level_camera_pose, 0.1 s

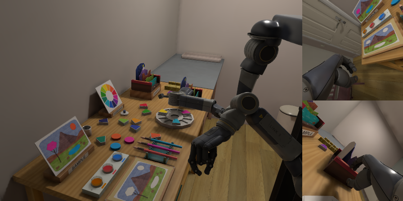R 235 559 1286, 37 77 52, 28 -63 72, 34, tips 15 26 125, 23 75 127, 6 75 126, -10 40 66, -22 39 60. L 173 468 547, -3 92 -38, 98 10 17, 12, tips 15 -33 125, 23 -60 126, 6 -61 125, -10 -40 66, -22 -39 60. Base. Camera 621, 1 41 91, 100 -4 0
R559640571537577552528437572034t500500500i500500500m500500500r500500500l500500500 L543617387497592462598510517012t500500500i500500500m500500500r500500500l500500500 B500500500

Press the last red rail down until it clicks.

R560641573537580548528441576021i500485498m500487498 L543617388497592461598510517012l501500499
